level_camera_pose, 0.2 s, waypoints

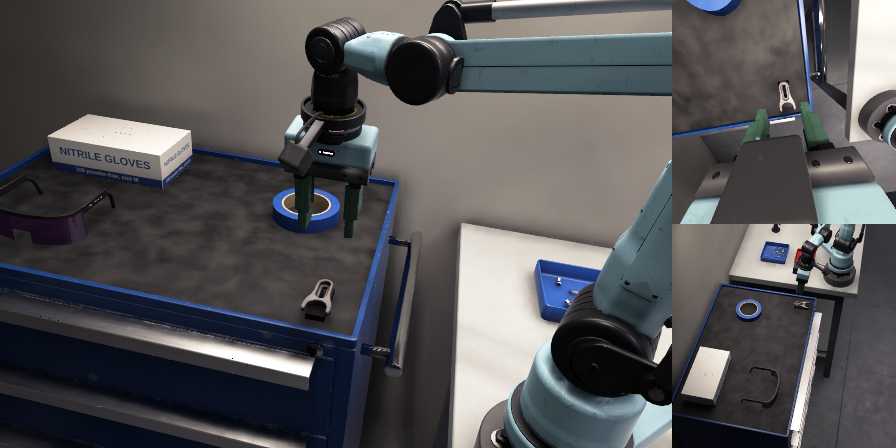R 17 341 578, 3 99 11, 97 0 -22, 46. Camera 1432, 4 51 86, 100 -8 0
R504585395503599511597500478046

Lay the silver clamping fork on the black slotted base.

done
